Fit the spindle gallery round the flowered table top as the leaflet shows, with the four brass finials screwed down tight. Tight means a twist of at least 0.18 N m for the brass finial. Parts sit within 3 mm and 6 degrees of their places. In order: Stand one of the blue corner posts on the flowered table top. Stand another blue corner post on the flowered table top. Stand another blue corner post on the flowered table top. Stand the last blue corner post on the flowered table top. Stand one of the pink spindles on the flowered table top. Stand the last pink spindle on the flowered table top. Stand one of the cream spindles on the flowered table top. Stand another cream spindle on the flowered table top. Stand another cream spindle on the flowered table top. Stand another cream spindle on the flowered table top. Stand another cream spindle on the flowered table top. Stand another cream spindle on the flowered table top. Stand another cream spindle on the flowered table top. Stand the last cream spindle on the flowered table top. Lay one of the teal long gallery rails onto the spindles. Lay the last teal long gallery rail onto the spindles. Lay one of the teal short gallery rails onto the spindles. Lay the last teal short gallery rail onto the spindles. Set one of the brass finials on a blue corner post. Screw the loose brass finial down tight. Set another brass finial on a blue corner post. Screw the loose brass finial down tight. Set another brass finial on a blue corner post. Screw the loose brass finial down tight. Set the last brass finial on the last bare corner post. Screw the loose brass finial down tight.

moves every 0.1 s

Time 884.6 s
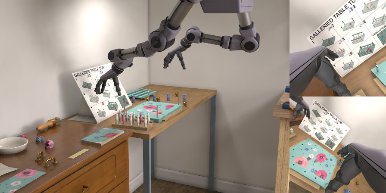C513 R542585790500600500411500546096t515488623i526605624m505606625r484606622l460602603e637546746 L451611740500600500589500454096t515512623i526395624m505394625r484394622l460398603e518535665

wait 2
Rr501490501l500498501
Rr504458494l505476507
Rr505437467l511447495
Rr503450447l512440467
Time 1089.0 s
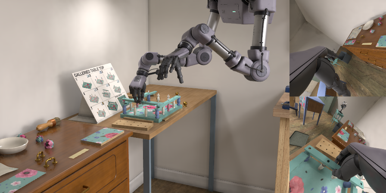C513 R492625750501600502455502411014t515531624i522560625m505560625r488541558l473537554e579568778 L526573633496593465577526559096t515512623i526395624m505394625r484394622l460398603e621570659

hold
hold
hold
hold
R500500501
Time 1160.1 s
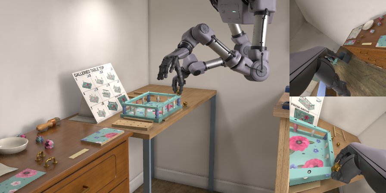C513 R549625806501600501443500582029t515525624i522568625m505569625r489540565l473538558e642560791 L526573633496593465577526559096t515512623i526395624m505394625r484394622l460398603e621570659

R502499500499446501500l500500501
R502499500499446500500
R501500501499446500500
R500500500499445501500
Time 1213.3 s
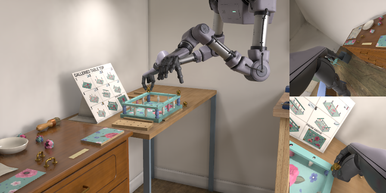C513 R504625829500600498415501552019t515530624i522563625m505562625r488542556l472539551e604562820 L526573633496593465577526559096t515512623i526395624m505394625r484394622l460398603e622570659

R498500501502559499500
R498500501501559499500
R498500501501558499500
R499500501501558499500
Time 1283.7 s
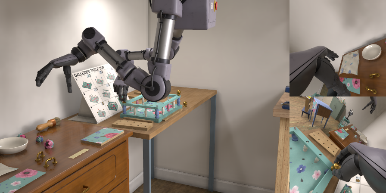C513 R469625762501600500471500404017t515531624i522563625m505562625r488542557l473539552e531554737 L413573599479593472596526513096t515512623i526395624m505394625r484394622l460398603e509570574

R499500499500518501500
R499500499500517500500r500501499l500501499
R499500499500517500500
R499500499500517500500
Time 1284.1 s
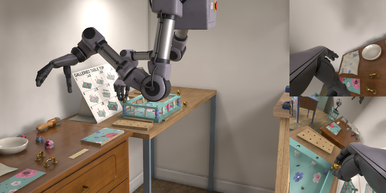C513 R469625762501600500449501414017t515531624i522563625m505562625r488543556l472540551e540556738 L413573599479593472596526513096t515512623i526395624m505394625r484394622l460398603e509570574

R499500499500517501500
R499500499500517501500
R499500499500517501500
R499500499500517500500
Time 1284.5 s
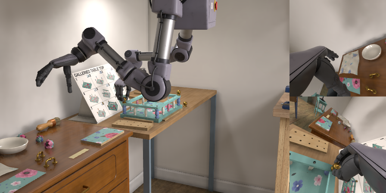C513 R469625762501600500432500427017t515531624i522563625m505562625r488543556l472540551e548557737 L413573599479594472596526513096t515512623i526395624m505394625r484394622l460398603e509570574

R499500499500518500500
R499500499500517501500
R499500499500517501500
R498500499500517500500
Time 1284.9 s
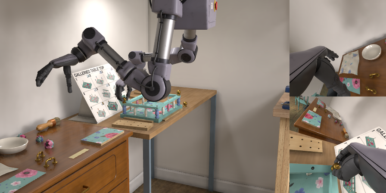C513 R469625762500600500416500445017t514531624i522563625m505562625r488543556l472540551e555558736 L413573599479593472596526513096t515512623i526395624m505394625r484394622l460398603e509570574

R498499499500517500500
R498499499500517501500
R498500499500518501500
R498500500500517500500
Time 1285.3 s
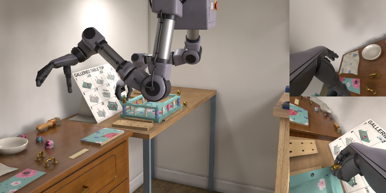C513 R469625762500600499406500467017t514531624i522563625m505562625r488543556l472540551e560559733 L413573599479593471596526513096t515512623i526395624m505394625r484394622l460398603e509570574

R498499500501517500500
R498499500501517500500
R498500500501517501500
R498500500500518501500
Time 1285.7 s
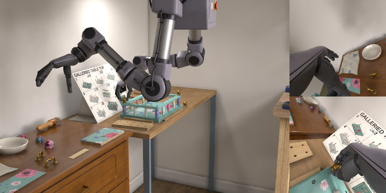C513 R469625762500600500400500493017t514531624i522563625m505562625r488543556l472540551e563561728 L413573599479593471596526513096t515512623i526395624m505394625r484394622l460398603e509570574

R498499500500517500500t508540479
R498499500501518500500
R498500500501517500500
R498500500501517500500
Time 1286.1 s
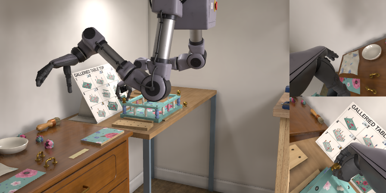C513 R469625762500600500402500517017t514531624i522563625m505562625r488543556l472540551e564564723 L413573599479593471596526513096t515512623i526395624m505394625r484394622l460398603e509570574

R498499500500517500500
R498499500500518500500
R498500500501518500500
R498500500501518500500
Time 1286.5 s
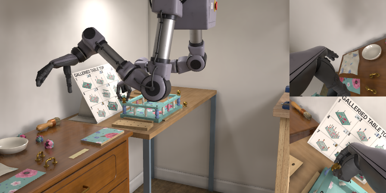C513 R469625762500600499409500541017t513531624i522562625m505562625r488543556l472540551e563566717 L413573599479593471596526513096t515512623i526395624m505394625r484394622l460398603e509570574

R498499500501517500500
R498499501501517500500t510540479m500480490
R498500501501518500500
R498499501500517500500
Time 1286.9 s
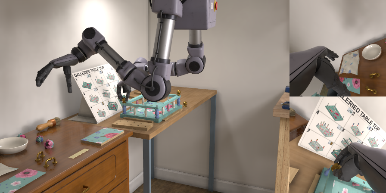C513 R469625761499600500421500561017t513531624i522562625m505563625r488543556l472540551e561568711 L413573599479593471596526513096t515512623i526395624m505394625r484394622l460398603e509570574

R498499501500513499500
R498499501501509499500
R499499501501507500500
R499499501501507500500t512541479
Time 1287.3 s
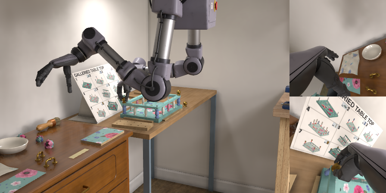C513 R469625761500600499430500572017t512531624i522562625m505563625r488543556l472540551e559569708 L413573599479593471596526513096t515512623i526395624m505394625r484394622l460398603e509570574

R499499501500506500500
R499499501500506500500
R499500501500506500500
R498500501501506499500
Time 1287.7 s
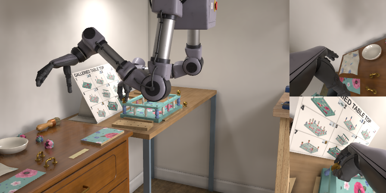C513 R469625762499600499435500576017t513531624i522562625m505563625r488543556l472540551e557569707 L413573599479593471596526513096t515512623i526395624m505394625r484394622l460398603e509570574

R499499501501507500500
R499499501500507500500
R499499501500507500500
R499499501500506500500t513541479
